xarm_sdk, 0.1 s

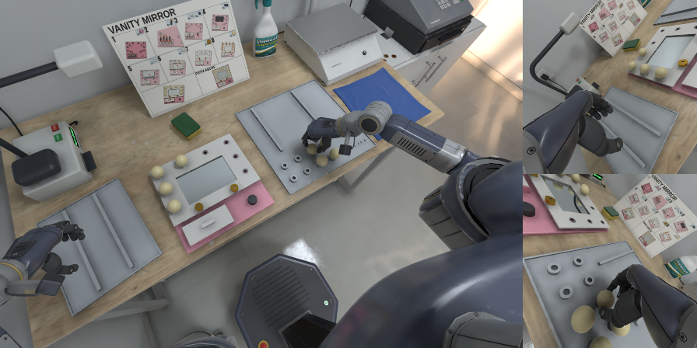R 438 -271 927, 0 0 -100, 86 51 0, 17, tips 16 24 124, 16 69 125, 6 44 71, -10 40 63, -21 40 57. L 417 420 1043, 0 -1 -100, -94 34 0, 52, tips 15 -14 124, 20 -79 125, 4 -81 126, -13 -81 122, -28 -82 109. Base. Camera 153 118 1611, 37 -24 -90, -49 -87 3
right.set_servo_cartesian([437.5, -270.9, 927.1, 180.0, -0.3, 120.9])
right.set_gripper_position(151)
right.move_thumb(15.5, 24.1, 124.0)
right.move_index(15.7, 68.5, 125.1)
right.move_middle(6.2, 43.8, 70.7)
right.move_ring(-9.6, 40.3, 63.0)
right.move_little(-20.9, 39.6, 56.7)
left.set_servo_cartesian([416.5, 420.3, 1042.7, -179.8, -0.2, -109.7])
left.set_gripper_position(457)
left.move_thumb(14.9, -13.5, 124.5)
left.move_index(20.5, -79.4, 124.8)
left.move_middle(4.4, -80.7, 125.8)
left.move_ring(-12.8, -80.6, 121.6)
left.move_little(-27.8, -82.3, 109.4)
base.move(0.0, 0.0, 0.0)

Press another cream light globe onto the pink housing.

right.set_servo_cartesian([437.6, -269.5, 933.1, 180.0, -0.3, 120.9])
right.set_gripper_position(20)
right.move_thumb(17.4, 45.2, 118.2)
right.move_index(18.5, 47.5, 118.6)
right.move_middle(6.2, 43.8, 67.7)
right.move_ring(-9.7, 40.3, 60.7)
right.move_little(-20.6, 40.1, 54.6)
left.set_servo_cartesian([416.7, 420.3, 1042.6, -179.8, -0.3, -109.7])
left.set_gripper_position(454)
left.move_thumb(14.8, -13.8, 124.4)
left.move_index(20.5, -79.6, 124.8)
left.move_middle(4.4, -80.6, 125.8)
left.move_ring(-12.7, -80.7, 121.7)
left.move_little(-27.7, -82.1, 109.4)
